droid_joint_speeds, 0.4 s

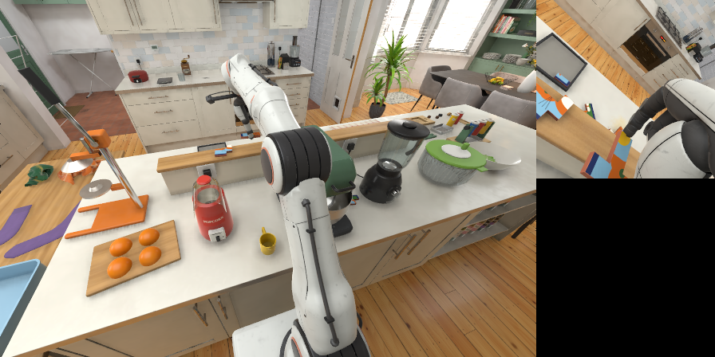R joints -2 30 60 -34 64 -9, 814 -27 321, -2 -21 -98, 100 -9 0, 51, tips 22 17 177, 22 114 178, 9 64 89, -15 60 79, -31 59 72. Torso joints 582. Base. Head -17 41. Camera 23 132 742, 72 -22 -66, -30 -95 0

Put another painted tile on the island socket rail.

[0.04, 0.46, -0.31, 0.39, -0.29, -0.43, 0.74, 0.000, 0.000, 0.000, 0.000, 0.000, 0.000, 0.000, 0.000, 0.000, 0.000, 0.000, 0.000, 0.000, 0.000, 0.000, 0.000, 0.000, 0.000, 0.000, 0.00, 0.00]
